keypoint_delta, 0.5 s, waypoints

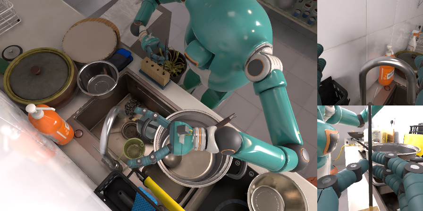R 54 821 618, 54 -11 -83, -84 -4 -54, 1, tips 0 -9 146, 12 9 146, -12 8 148. L -36 577 180, -100 7 6, 6 3 100, 126, tips 0 75 145, 12 -74 147, -12 -74 147. Base. Camera 1228, 3 91 42, 100 -4 0

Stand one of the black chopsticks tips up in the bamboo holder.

R500506500496500498504500502t500510496i500492496m500489496 L500499500499500500500500500 B500500500
